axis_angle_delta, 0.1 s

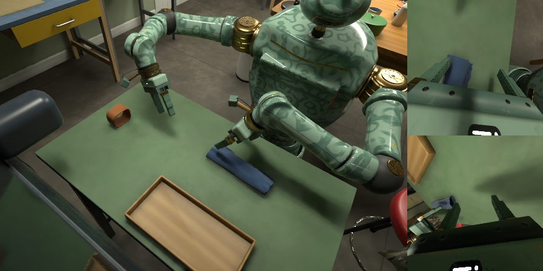R 508 -297 926, 10 52 -85, -23 -82 -53, 72. L 449 -76 914, -2 -50 -86, -100 4 0, 110. Base. Camera 932 125 1505, -55 -34 -76, -59 80 7

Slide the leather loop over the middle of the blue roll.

right position: 1.2 -4.6 0.1; rotation: 0.16 0.59 -0.79 23.1; gripper: 8.0
left position: 0.0 0.0 0.0; rotation: -0.76 -0.38 -0.53 0.1
base: 0.0 0.0 0.0
